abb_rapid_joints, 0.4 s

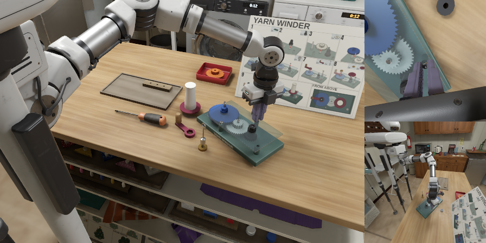R joints 6 104 113 79 70 71 -123, 686 -400 890, 0 0 -100, 69 -72 0, 9. Torso joints 664. Base. Camera -60 -451 1470, 71 29 -64, 37 -93 -1
MoveAbsJ [6.1,104.4,113.4,79.0,70.2,70.7,-122.6], vmax, fine, tool0;
g_MoveTo 9.2;
Set_torso [664.4];
Set_base [0.0,0.0,0.0];

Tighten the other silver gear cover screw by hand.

MoveAbsJ [5.5,102.9,111.4,78.9,72.2,72.2,-99.4], vmax, fine, tool0;
g_MoveTo 6.2;
Set_base [0.0,-0.1,0.0];
